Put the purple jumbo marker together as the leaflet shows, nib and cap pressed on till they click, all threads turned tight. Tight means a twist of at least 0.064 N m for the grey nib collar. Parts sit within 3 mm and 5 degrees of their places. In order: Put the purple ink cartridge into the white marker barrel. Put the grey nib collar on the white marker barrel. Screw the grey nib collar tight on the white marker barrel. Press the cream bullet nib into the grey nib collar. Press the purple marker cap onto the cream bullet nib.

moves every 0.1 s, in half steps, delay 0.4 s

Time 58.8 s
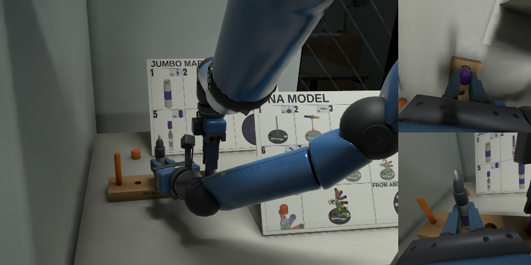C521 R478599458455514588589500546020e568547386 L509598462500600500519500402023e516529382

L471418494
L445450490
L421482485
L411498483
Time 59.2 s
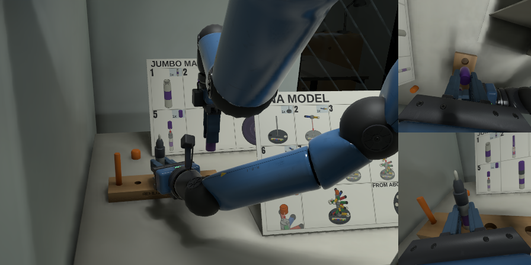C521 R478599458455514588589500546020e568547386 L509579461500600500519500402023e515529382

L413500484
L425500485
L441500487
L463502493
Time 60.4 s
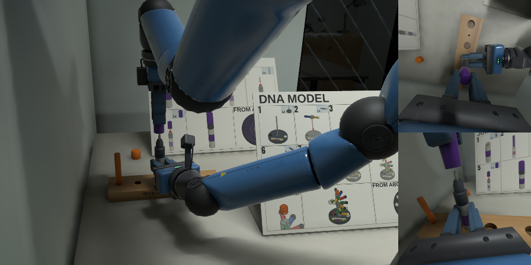C521 R478599458455514588589500546020e568547386 L478571456500600500519500402023e501528381

L500516500
L500524498
L500528498
L500528500
L500524500
L500520500
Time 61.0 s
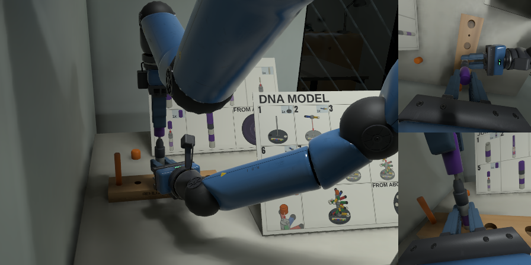C521 R478599458455514588589500546020e568547386 L479574455500600500519500402023e501528380

L500518500
L500514500
L500516500
L500518500
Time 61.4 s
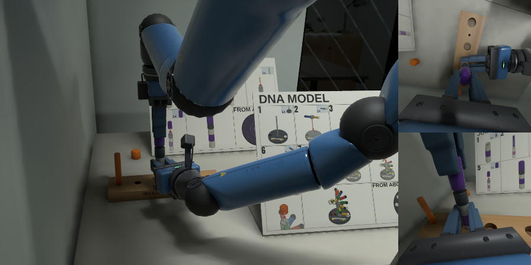C521 R478599458455514588589500546020e568547386 L479580455500600500519500402023e502529380

hold
hold
L498508500
L498500498
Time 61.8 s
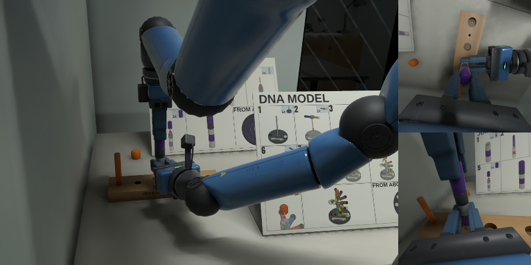C521 R478599458455514588589500546020e568547386 L479580456500600500519500402023e502529380

L500496500
L500494500
L500496500
R502500500500500500522 L500498500500500500518
L500500500
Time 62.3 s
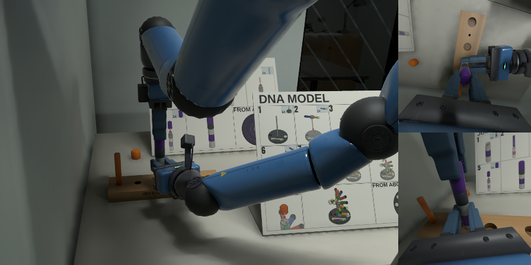C521 R478599458455514588589500546020e568547386 L479580456500600500519500402023e502529379

hold
hold
hold
hold
R500498498 L502498500
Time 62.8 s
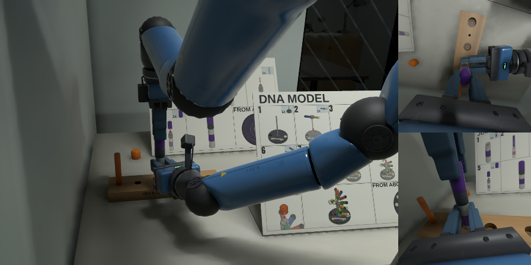C521 R478599458455514588589500546020e568547386 L479580456500600500519500402026e502529379

R503496490 L506494501
R509496481 L514492502
R517492468 L528486504
R523488455 L540480506
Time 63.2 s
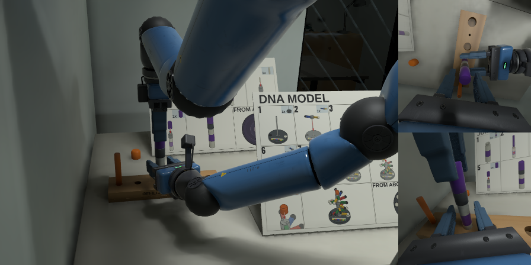C521 R478599458455514588589500546042e568547386 L479580456500600500519500402041e502529380

R526486447 L549480507
R526486449 L555482510
R519490464 L553486510
R511494479 L547490509
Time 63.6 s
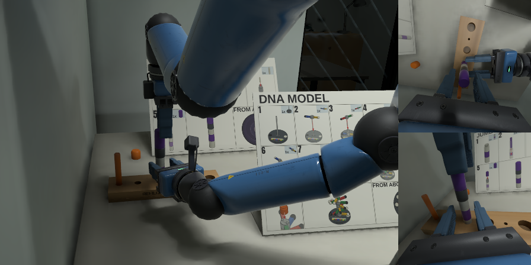C521 R481597451455514588589500546042e576552381 L484577457500600500519500402041e504529380

R503498490 L533496507
L520498503
L508498501
hold
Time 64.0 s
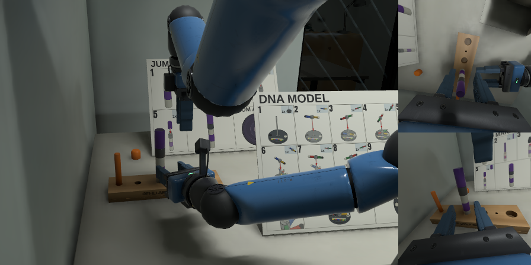C521 R485595443455514588589500546042e584555377 L496574459500600500519500402041e509529381

hold
hold
hold
hold
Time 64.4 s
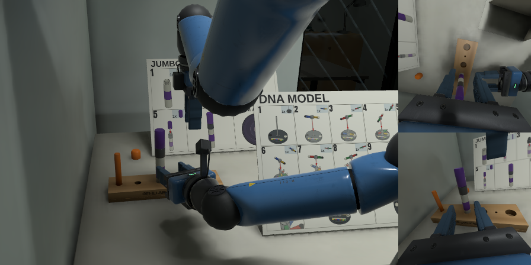C521 R485595443455514588589500546042e584555377 L498574459500600500519500402041e511529382

hold
hold
hold
R502500498 L502500500
hold
hold
R500498500
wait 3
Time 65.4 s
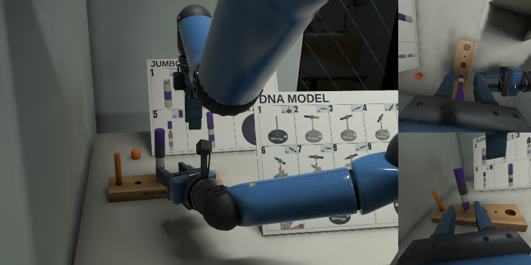C521 R486595442455514588589500546042e584555377 L498574459500600500519500402041e511529382

hold
hold
hold
hold
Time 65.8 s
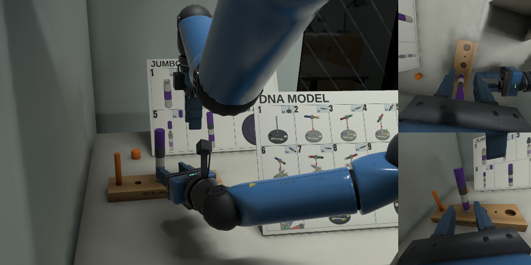C521 R486595442455514588589500546042e584555377 L498574459500600500519500402041e511529382

done
